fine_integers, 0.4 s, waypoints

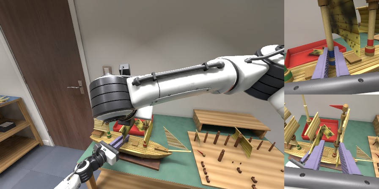R 519 -45 390, 76 -22 -61, -32 -94 -7, 39. L 663 10 132, 74 -67 -9, -67 -74 0, 15. Base. Camera 161 -14 624, 91 -14 -40, -15 -99 0
51877,-4450,38956,27032,-4913,13399,3884,66254,980,13179,18765,-7258,17200,1455,0,0,0

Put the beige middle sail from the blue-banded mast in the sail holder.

64331,1562,38490,24856,-5712,14198,3884,66247,987,13179,18767,-7264,17188,0,11,-2,1
